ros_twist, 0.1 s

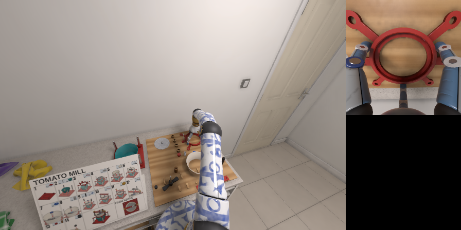R 631 -245 903, 1 2 -100, 51 86 2, 142, tips 0 -80 146, 69 40 146, -68 39 146. Base. Camera 24 125 1621, 78 -24 -57, -30 -96 0

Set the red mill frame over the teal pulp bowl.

twist: {linear: {x: 0.000, y: 0.000, z: 0.000}, angular: {x: 0.00, y: 0.00, z: 0.00}}
gripper: {position: 0.097}
thumb: {thumb_x: 0.000, thumb_y: 0.142, thumb_z: 0.029}
index: {index_x: -0.180, index_y: -0.105, index_z: 0.010}
middle: {middle_x: 0.182, middle_y: -0.106, middle_z: 0.010}
cmd_vel: {linear: {x: 0.000, y: 0.000}, angular: {z: 0.00}}
